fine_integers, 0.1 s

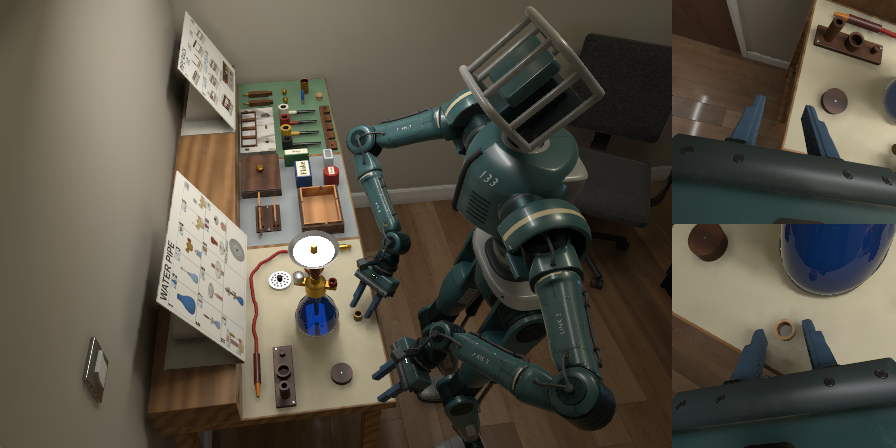R 377 23 34, 49 38 -79, 61 -79 0, 42. L 382 313 134, 64 3 -77, 5 -100 0, 44. Base. Camera 563 926 1291, -9 -70 -71, -99 13 0
37656,2299,3359,-26313,-9013,-9096,4212,38168,31255,13364,-29369,-722,-10629,4398,0,0,0

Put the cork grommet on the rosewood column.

38338,2823,2259,-26303,-9019,-9100,4212,38180,31257,13369,-29370,-726,-10635,4398,1,2,0
